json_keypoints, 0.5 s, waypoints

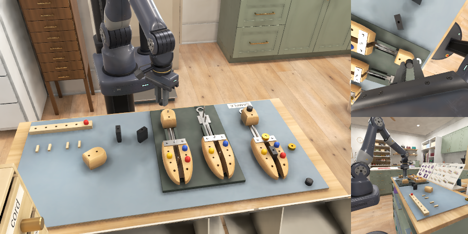R 463 82 124, 0 -1 -100, -84 -54 1, 21. Base. Camera 1285 -153 766, -72 25 -64, 32 95 1
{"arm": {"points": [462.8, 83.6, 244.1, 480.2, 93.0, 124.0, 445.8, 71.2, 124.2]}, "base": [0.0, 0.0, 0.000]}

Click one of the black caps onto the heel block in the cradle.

{"arm": {"points": [465.0, 105.6, 217.3, 478.2, 114.5, 97.3, 452.2, 96.1, 97.3]}, "base": [0.0, 0.1, 0.000]}
